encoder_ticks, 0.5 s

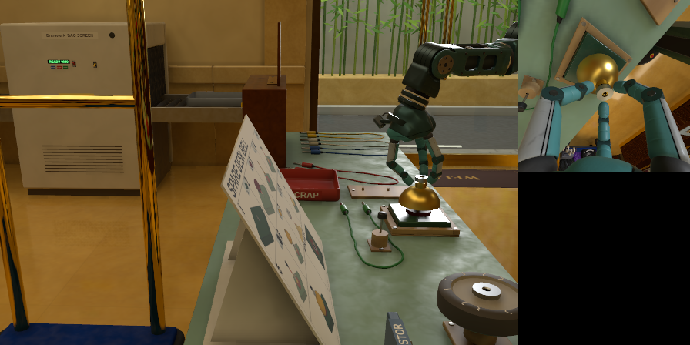R joints 29 49 42 -9 -68 -158, 557 -270 994, -18 21 -96, -63 73 27, 36, tips 0 -26 153, 23 13 153, -23 13 153. Torso joints 830. Base. Camera 1592 106 1323, -75 -59 -29, -62 78 0
2382,2607,2521,1950,1274,247,36,0,-26,153,23,13,153,-23,13,153,830,0,0,2048

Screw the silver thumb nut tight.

2383,2604,2528,1950,1270,247,26,0,-20,153,18,10,153,-18,10,153,830,0,0,2048
